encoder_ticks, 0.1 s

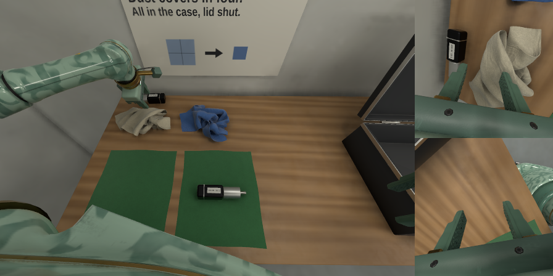R joints 93 80 -75 137 136 -119 14, 340 -317 193, 0 0 -100, -99 10 0, 58. L joints 72 67 -67 109 88 -94 -3, 531 384 119, 38 12 -92, -88 -28 -39, 51. Torso joints 288. Base. Head 17 54. Camera 156 22 513, 56 17 -81, 30 -95 0
3106,2954,1195,3608,3597,692,2205,58,2871,2815,1284,3288,3051,978,2017,51,288,0,0,2048,2245,2665

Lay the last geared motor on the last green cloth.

3107,2954,1195,3608,3598,692,2206,58,2834,2806,1296,3190,2982,1083,1905,51,288,0,0,2048,2245,2665
